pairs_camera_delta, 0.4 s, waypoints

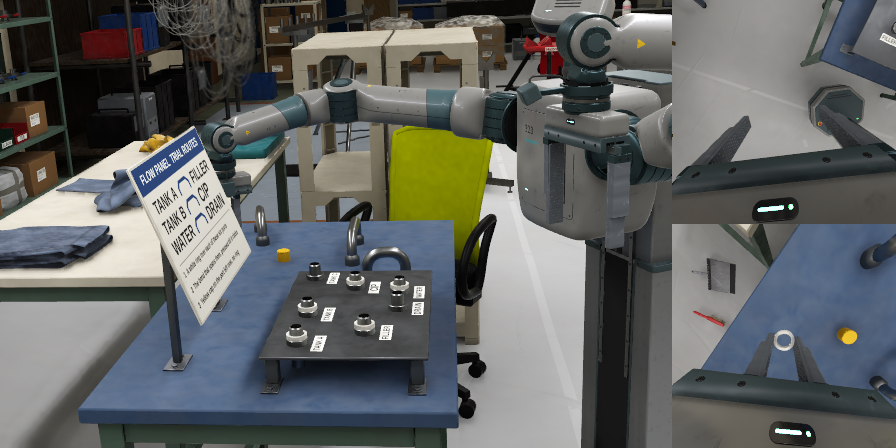R -265 43 2218, 5 96 28, 91 -16 38, 37. L 348 3 1272, 5 96 28, -36 -24 90, 128. Base. Camera 725, -5 -96 -28

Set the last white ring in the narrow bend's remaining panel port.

R: position x=+69 y=-61 z=-105 rotation rx=-0.3 ry=-10.1 rz=-3.3 grip=-6 | L: position x=+0 y=+0 z=+0 rotation rx=+0.0 ry=+0.0 rz=+0.1 | base forward=+0 left=+0 turn_left=+0.0
